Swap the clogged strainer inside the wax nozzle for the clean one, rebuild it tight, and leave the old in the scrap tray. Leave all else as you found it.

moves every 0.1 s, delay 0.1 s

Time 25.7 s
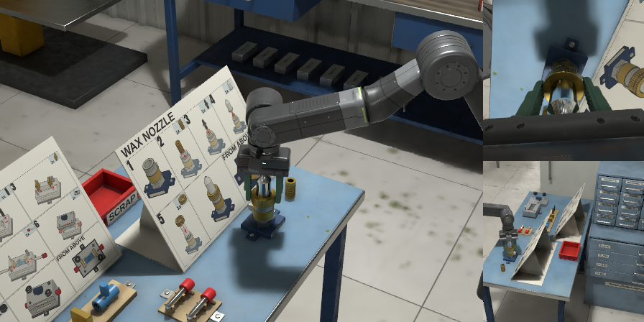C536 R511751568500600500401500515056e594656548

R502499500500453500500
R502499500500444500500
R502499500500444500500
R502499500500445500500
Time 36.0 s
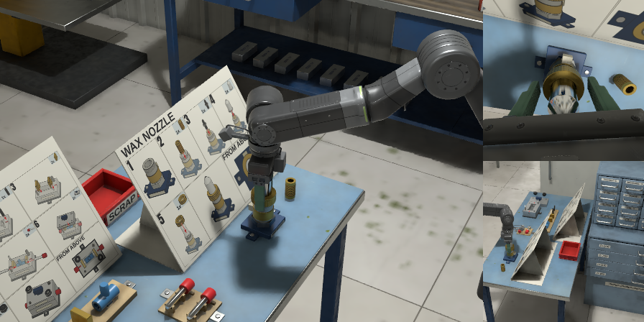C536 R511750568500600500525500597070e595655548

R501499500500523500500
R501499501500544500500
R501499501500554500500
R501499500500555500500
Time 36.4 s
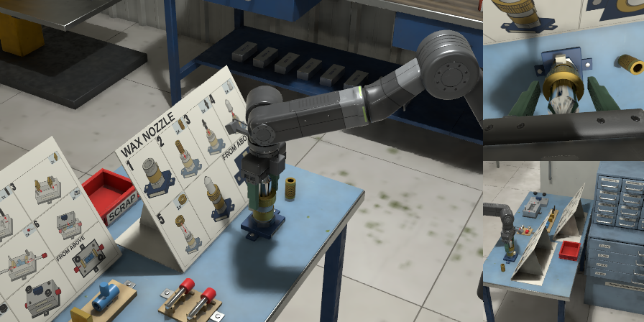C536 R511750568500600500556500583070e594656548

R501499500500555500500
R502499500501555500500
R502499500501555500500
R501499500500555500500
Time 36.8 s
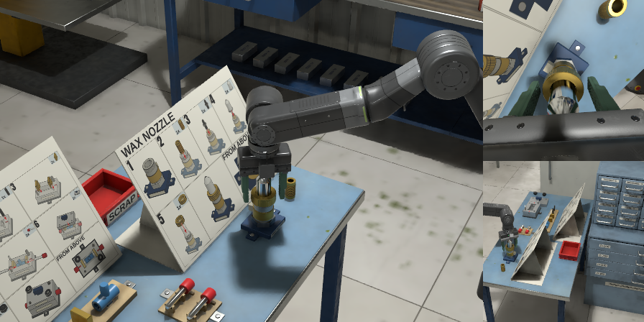C536 R511750568500600500600500503070e594656548

R501499500500555500500
R501499500500555500500
R501499500500555500500
R501499500500555500500
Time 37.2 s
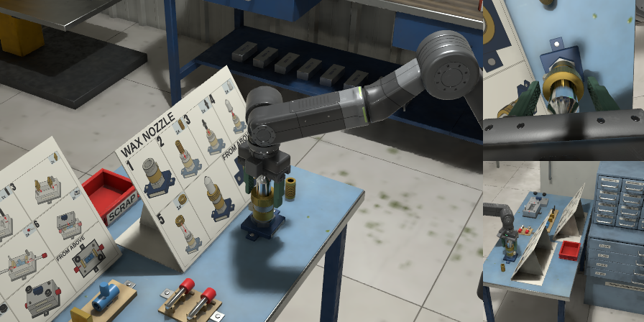C536 R511750568500600500569500428070e594656548

R502499500500555500500
R502499500500555501500
R501498500500555501500
R501498500500555500500
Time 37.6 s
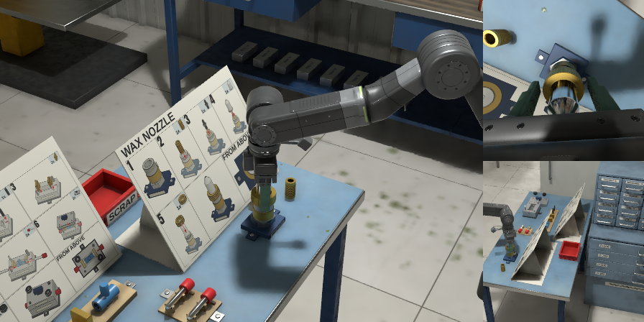C536 R511750568500600500493500400070e595655548

R501499500500555500500
R501500500500555500500
R501499500500555500500
R501499500500555500500
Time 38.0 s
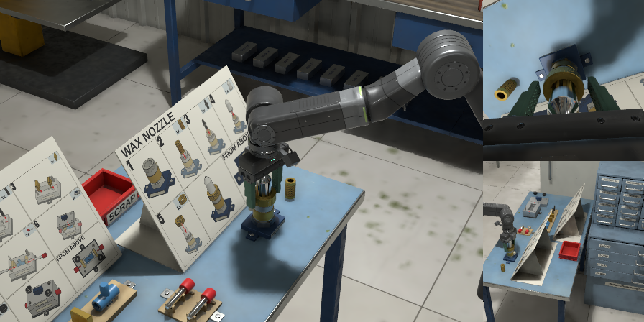C536 R511750568500600500421500439070e594656548

R502499500500555500500
R502499500500555501500
R501499501500555501500
R501499500500555500500
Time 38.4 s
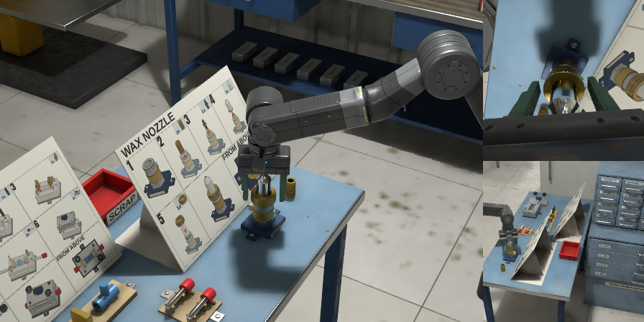C536 R511750568500600500402500517070e595655548

R501499500500555500500
R501499500500555500500
R502499500500555500500
R502499500500552500500
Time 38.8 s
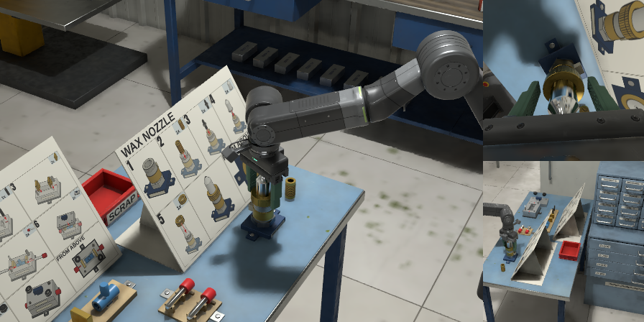C536 R511750568501600500447500585070e594656548

R501498500500532501500
R501499500500511501500
hold
R501499500500500500460
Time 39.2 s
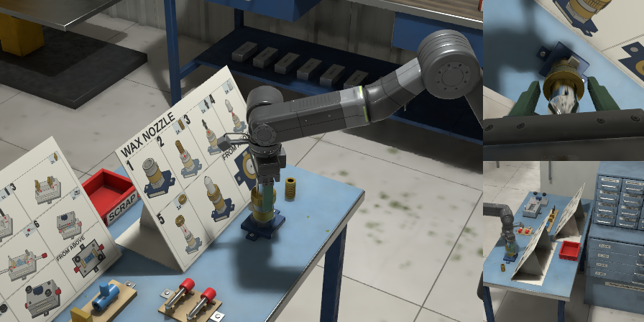C536 R511750568500600500484500599070e595655548

R501499500500500500460
R501499500500500500460
R501499500500499500460
R501499500500499500490
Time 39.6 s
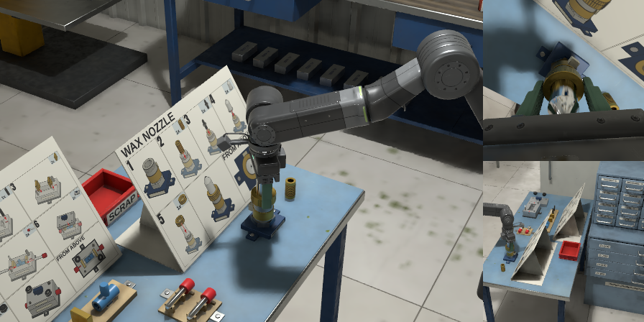C536 R511750568500600500484500599056e594656548

R501499500500500500490
R501499500500500500490
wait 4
R501499500500477500500
R501498500500454500500
R501498500500446500500
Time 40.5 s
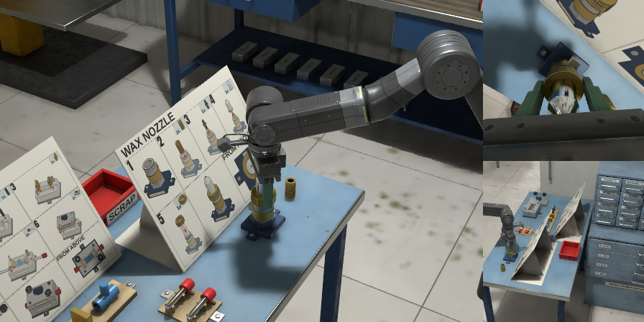C536 R511750568500600500470500595056e594656548

R501498500500445500500
R501499500500445500500
R501499500500445500500
R502498500500445500500
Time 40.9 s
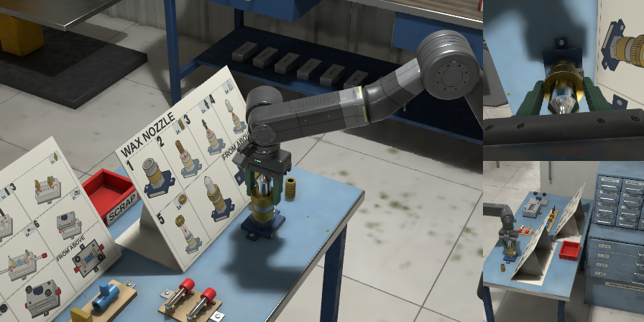C536 R511750568500600500409500542056e594656548

R502498500500444500500
R502498500500444500500
R502498500500445500500
R502499500500445500500
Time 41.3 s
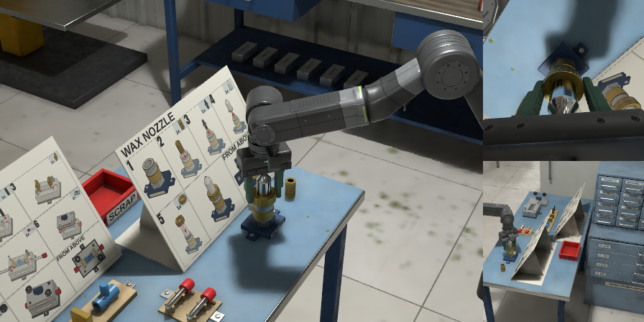C536 R511750568500600500408500461056e595655548

R502499500500445500500
R502498500500445500500
R502498500500445500500
R502498500500445500500
